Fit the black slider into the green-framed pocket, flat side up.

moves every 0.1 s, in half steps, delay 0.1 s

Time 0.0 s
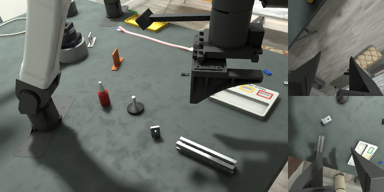C539 R516577345497600501517499599075 L541578490498600500517501599075

hold
R501500504500498497500
R500500510504492495496
R499500516504486492500
R500500524506478488496
R501502532508472484500
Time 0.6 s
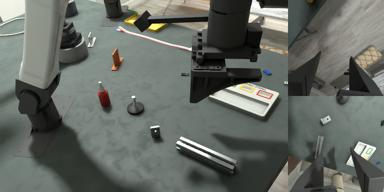C539 R516577346499600502514498599071 L541578490498600500517501599075

R500504534512468482496
R500504537513466481500
R499506540513464481496
R500508542513464481500
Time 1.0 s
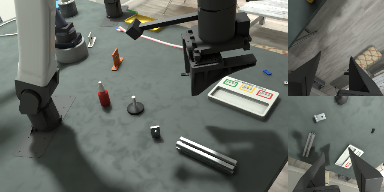C539 R516578351508599509494491599063 L541578490498600500517501599075

R502510543513464481496
R502512543512464479500
R500512542512464479495
R499512540512464479500
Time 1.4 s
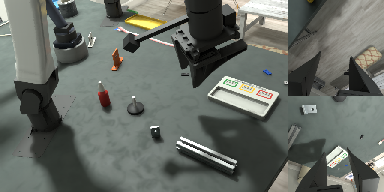C539 R516580360517596521469485594055 L541578490498600500517501599075

R499510540513464481496
R499512540513464481500
R499514540513464481496
R499516540512464479500
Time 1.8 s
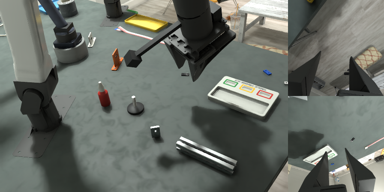C539 R516583367522591534445483582046 L541578490498600500517501599075

R500516542512464479496
R502516543512464479500
R503516542513464481496
R501520539512464482500
